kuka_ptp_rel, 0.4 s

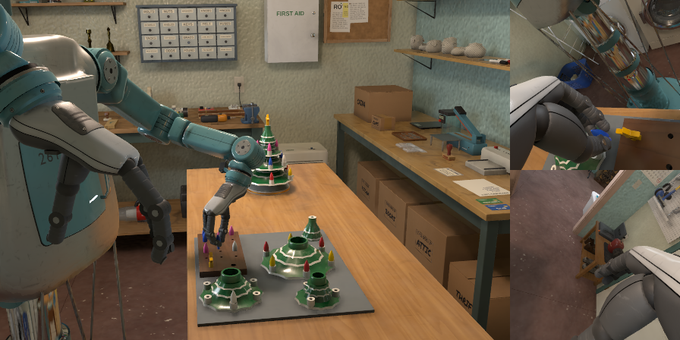R joints 48 67 -17 119 68 -96 33, 429 -371 413, 0 0 -100, 100 0 0, 96, tips 15 -12 123, 21 106 124, 4 106 125. L joints 2 58 -16 101 93 -86 -96, 273 340 100, -1 0 -100, 36 93 0, 4, tips 15 -38 124, 24 -57 125, 6 -58 125. Torso joints 510. Base. Camera 707 -797 619, -28 92 -28, 96 28 -2

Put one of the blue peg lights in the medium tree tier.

L: PTP_REL {A1 13.12, A2 -11.40, A3 -6.17, A4 -4.72, A5 -8.21, A6 2.23, A7 16.96}
L: GRIP(0.0)
L: SET_thumb({thumb_x 0.3, thumb_y -2.3, thumb_z -0.8})
L: SET_index({index_x 0.0, index_y 1.4, index_z -0.7})
L: SET_middle({middle_x 0.2, middle_y 1.4, middle_z -1.1})
